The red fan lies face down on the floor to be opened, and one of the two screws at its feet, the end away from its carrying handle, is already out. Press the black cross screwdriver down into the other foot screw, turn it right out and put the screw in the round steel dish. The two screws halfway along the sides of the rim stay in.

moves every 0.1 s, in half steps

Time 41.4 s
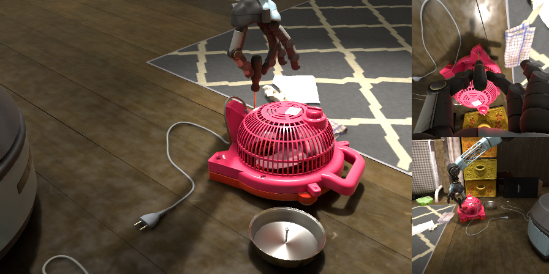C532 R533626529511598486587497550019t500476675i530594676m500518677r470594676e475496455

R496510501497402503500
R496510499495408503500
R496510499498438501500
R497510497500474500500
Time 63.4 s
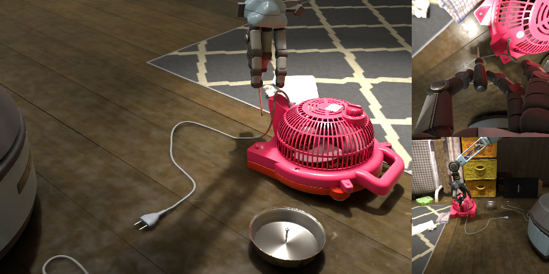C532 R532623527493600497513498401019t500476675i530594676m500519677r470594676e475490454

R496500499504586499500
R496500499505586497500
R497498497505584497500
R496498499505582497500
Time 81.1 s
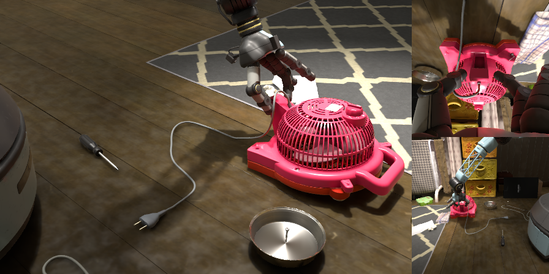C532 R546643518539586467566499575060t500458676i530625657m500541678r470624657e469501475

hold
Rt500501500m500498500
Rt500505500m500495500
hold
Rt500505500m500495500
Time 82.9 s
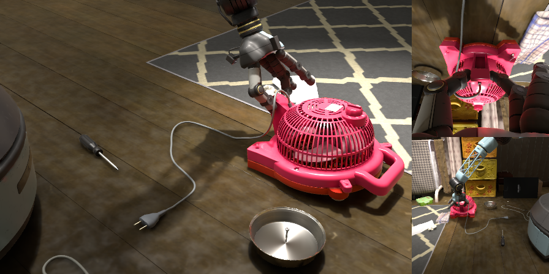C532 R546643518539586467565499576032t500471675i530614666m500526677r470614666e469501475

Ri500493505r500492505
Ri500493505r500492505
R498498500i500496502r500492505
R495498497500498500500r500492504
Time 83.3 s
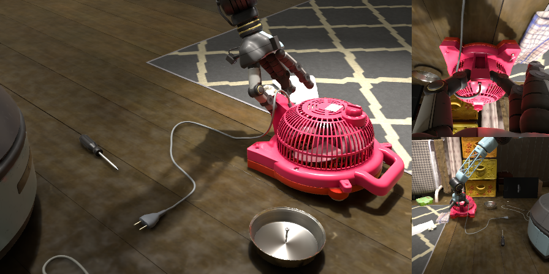C532 R546643518539586467565499576032t500471675i530606672m500526677r470604672e469501475

R491498494500494500500
R486496488500490500500
R481496485500486500500i500506496r500495502
R476494482500484500500
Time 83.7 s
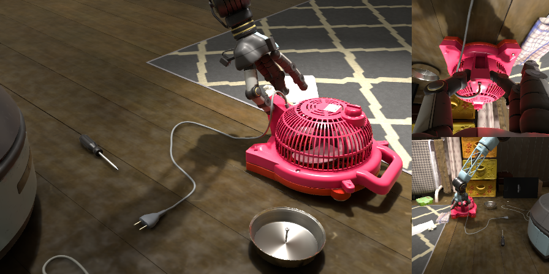C532 R543642515542586471558499581032t500471675i530602674m500526677r470597675e471496472

R474496479500484502500e507462487
R472496479500486502500
R468496480500488502500
R463496481500490500500
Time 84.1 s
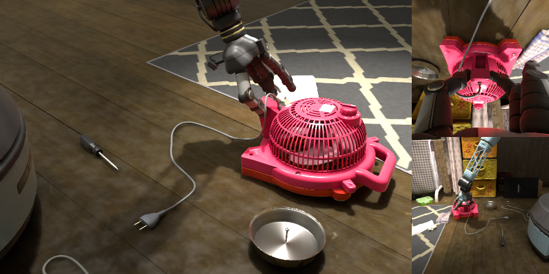C532 R537642511545586476549499587032t500471675i530603674m500526677r470595676e472488469

R463498481500492500500
R463498483500494502500
R463498485498496501500
R464500489
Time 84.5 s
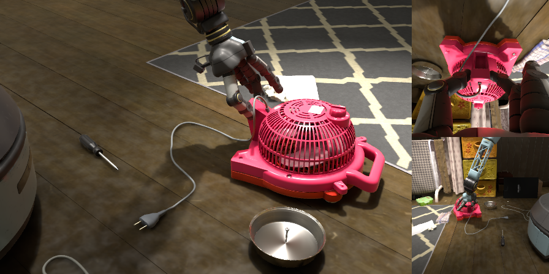C532 R529642508546586478545499589032t500471675i530603674m500526677r470595676e472483468

R465500492498502500500
R468500494500506500500
R471502499500508502500
R478504505500512502500
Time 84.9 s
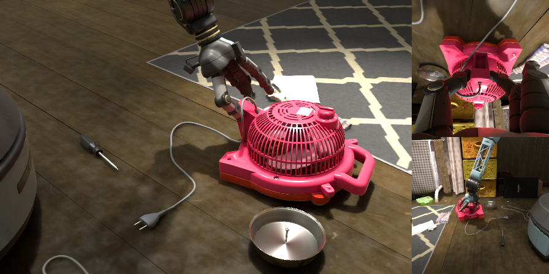C532 R523642507545586477548498588032t500471675i530603674m500526677r470595676e472481468

R484504508498514501500
R492502508498512501500
R494502507498508500500
hold
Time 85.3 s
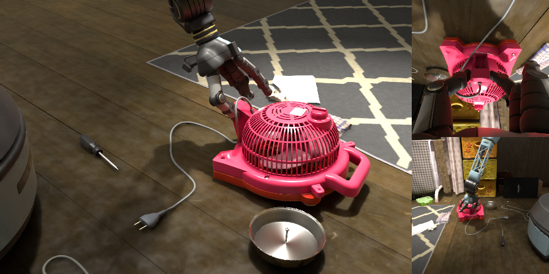C532 R521643508543586473554499584032t500471675i530603674m500526677r470595676e472483471

R500500502500502500500
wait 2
Rt500517495i500504497m500474491
Rt500506499i500502499m500491498
Rt500499500i500501500m500500501
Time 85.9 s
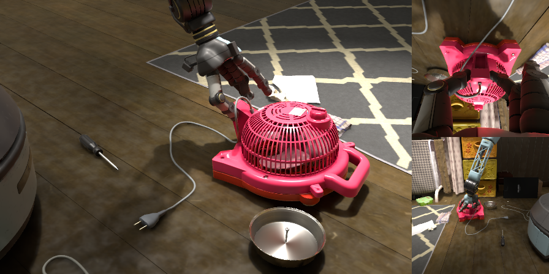C532 R521643508543586473554499584033t500470675i530602674m500526678r470595676e472483471

Rm500501500
Rt500499499
Ri500499500m500500499
Rt500497500i500504498m500503500r500505497
Rt500493501i500510493m500508500r500513493
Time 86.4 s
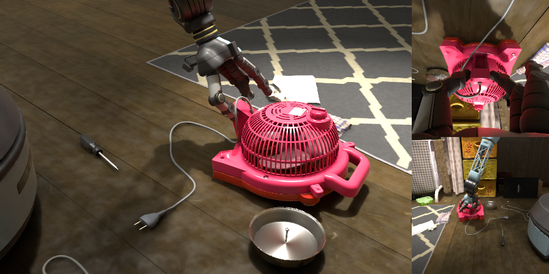C532 R521643508543586473555499584038t500468675i530603673m500529678r470596675e472483471

Rt500493501i500515490m500508500r500517491
Rt500496500i500515489m500505500r500516490
Ri500512491m500501500r500514490
Ri500507494r500512491
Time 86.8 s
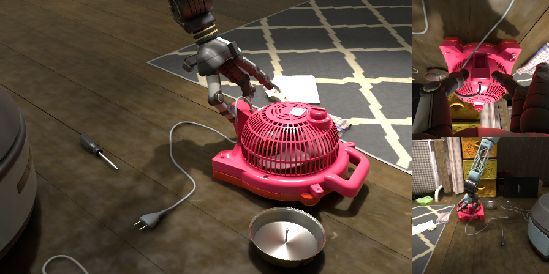C532 R521643508543586473555499584050t500462676i530618663m500536678r470613666e472483471

Ri500504496r500509493
Ri500504496
Ri500504496
R500498500i500503497
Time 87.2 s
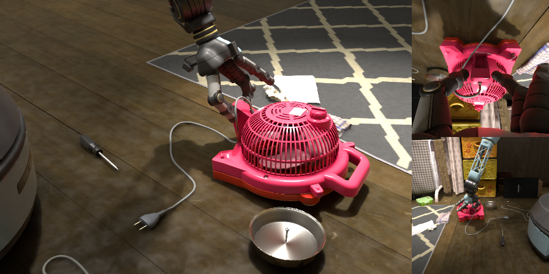C532 R521643508543586473555499584050t500462675i530620661m500536678r470624657e472483471

R495490503
R488478505
R480458514i500503497e499462494
R473444518
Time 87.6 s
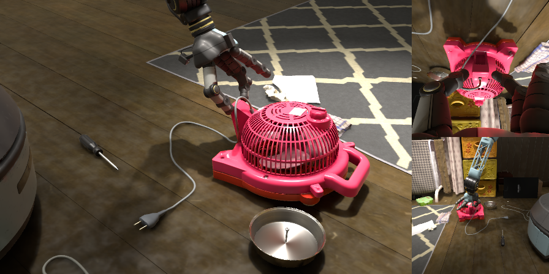C532 R518636510543586473555499584050t500462675i530619662m500536678r470624657e472479471

R476450515501500502500i500503497
R477466511503502503500i500506494
R463476508505506505500
R440478510508506508500t500501500m500499500
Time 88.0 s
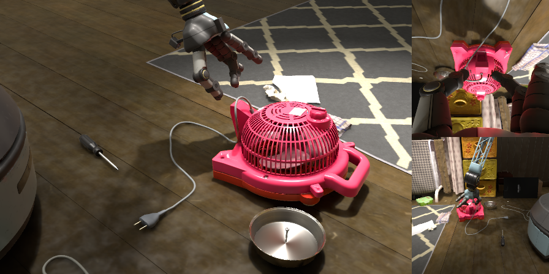C532 R511629513540588475557498582050t500462675i530619662m500536678r470624657e471470469

R420488507510506511500t500504500m500496500
R406504504511508513500t500505499i500505496m500492498r500498501
R399514502511508513500t500500501i500506495m500499500r500501500e504498483
R397516500511508513500t500499500m500500501e505502481
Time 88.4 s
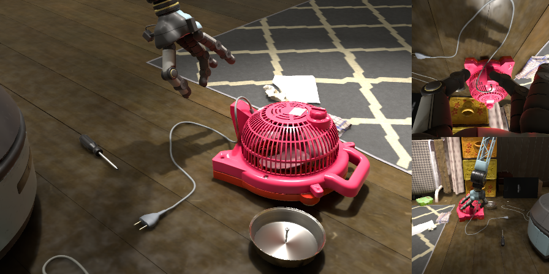C532 R494629514533592480560496580042t500466675i530621660m500530677r470623658e471466467

R397518502509510513500t500507499i500501499m500489498r500498502e506510485
R398518504509510513500t500501500i500501499m500500501r500501500e505514487
R401526503511508513500t500504500m500495499r500500501
R401534501511508513500t500498501i500502498m500506501r500502499
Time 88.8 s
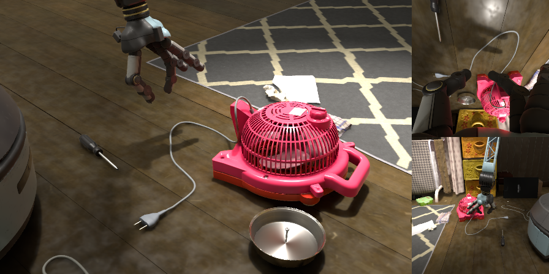C532 R469635514523596486566495575036t500468675i530624658m500527677r470625657e472469464

R404542504509508513500e506546491
R408548505509508513500
R408554505511508515500
R410552505511508513500e508564485
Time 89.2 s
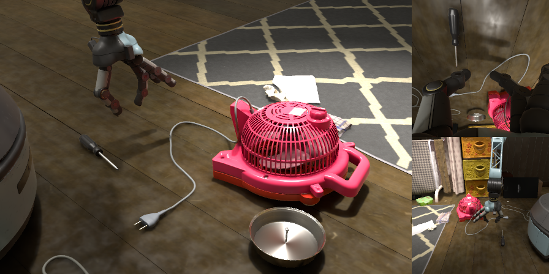C532 R450645515513599492571497570042t500467676i530625657m500531678r470625657e474480462

R408554505509510513500e503574486
R408552505509510513500e501572486
R413550504509508513500e500570482
R423544504509506513500e498564481
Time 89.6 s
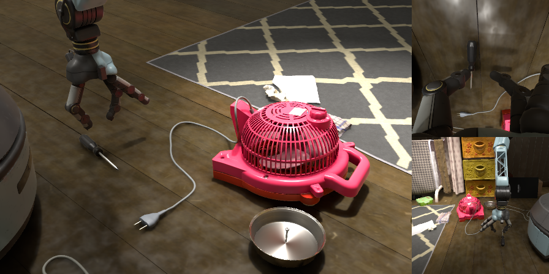C532 R433654516505600497575498566042t500466676i530625657m500531678r470625657e474495460

R441534504506506510500e497552487
R464520504505504505500
R484510500
R494504499
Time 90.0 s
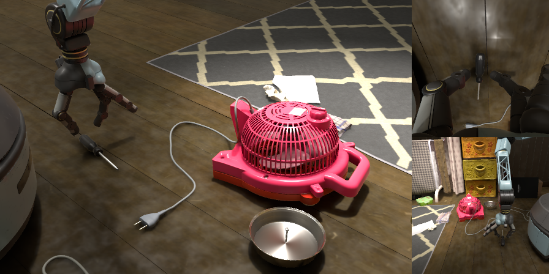C532 R424659517501600500577500564042t500466676i530625657m500531678r470625657e473503458

hold
hold
R502506500
R504514501
